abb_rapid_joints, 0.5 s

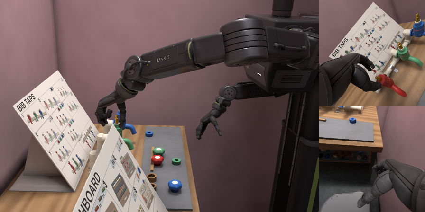R joints -54 3 10 136 24 -55 31, 207 -197 -25, -3 54 -84, 84 -44 -31, 81, tips 13 -10 103, 18 89 104, 3 90 105, -11 90 102, -24 88 86. L joints 104 41 -121 92 80 -36 33, 608 165 188, 0 0 -100, -90 44 0, 40, tips 13 -13 105, 20 -65 105, 5 -65 105, -9 -34 55, -18 -33 50. Torso joints 758. Camera 573 1100 570, -11 -94 -33, -99 10 3
T_ROB_R: MoveAbsJ [-54.0,2.5,9.8,135.9,24.0,-54.8,30.6], vmax, fine, tool0;
T_ROB_R: g_MoveTo 80.6;
T_ROB_R: Set_thumb [12.6,-10.4,103.3];
T_ROB_R: Set_index [17.7,89.0,104.3];
T_ROB_R: Set_middle [3.3,89.6,105.3];
T_ROB_R: Set_ring [-10.5,89.9,102.2];
T_ROB_R: Set_little [-23.7,87.8,85.8];
T_ROB_L: MoveAbsJ [104.3,41.3,-120.5,91.8,80.4,-35.6,32.6], vmax, fine, tool0;
T_ROB_L: g_MoveTo 39.8;
T_ROB_L: Set_thumb [13.1,-12.9,104.8];
T_ROB_L: Set_index [19.6,-65.4,104.9];
T_ROB_L: Set_middle [5.5,-65.2,105.0];
T_ROB_L: Set_ring [-8.7,-34.3,55.1];
T_ROB_L: Set_little [-17.7,-32.9,49.7];
Set_torso [758.4];

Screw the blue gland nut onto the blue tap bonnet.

T_ROB_R: MoveAbsJ [-53.9,2.5,9.8,135.8,24.0,-54.8,30.6], vmax, fine, tool0;
T_ROB_L: MoveAbsJ [103.9,37.2,-118.5,108.9,59.4,-44.4,62.4], vmax, fine, tool0;
T_ROB_L: g_MoveTo 39.7;
T_ROB_L: Set_thumb [13.3,-12.3,104.0];
T_ROB_L: Set_index [19.6,-64.9,104.9];
T_ROB_L: Set_middle [5.5,-64.8,105.0];
T_ROB_L: Set_little [-17.4,-32.9,49.9];
